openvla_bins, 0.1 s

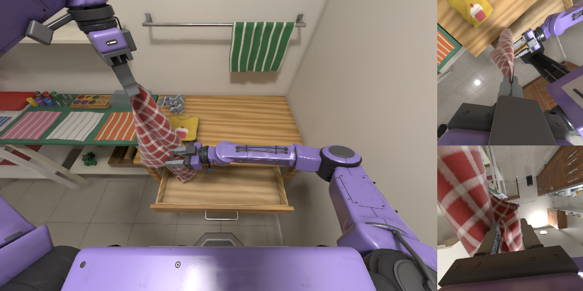R -182 48 584, -97 9 21, -5 81 -58, 44. L -216 -140 375, 4 65 76, 64 56 -52, 6. Base. Head 0 54. Camera 1546, 0 -58 -81

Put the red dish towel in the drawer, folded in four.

124 128 128 128 128 128 119 128 128 128 128 128 128 20 128 128 128 128 128
